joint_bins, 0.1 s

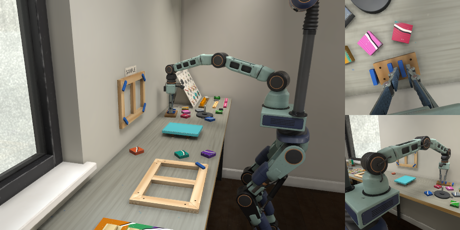R joints 11 70 2 39 -1 71 -23, 711 -121 843, 0 1 -100, -23 97 1, 24. Torso joints 333. Base. Camera 48 1664 1362, 33 -90 -28, -94 -35 1

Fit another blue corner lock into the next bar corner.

128 128 128 128 128 128 128 44 128 128 128 128
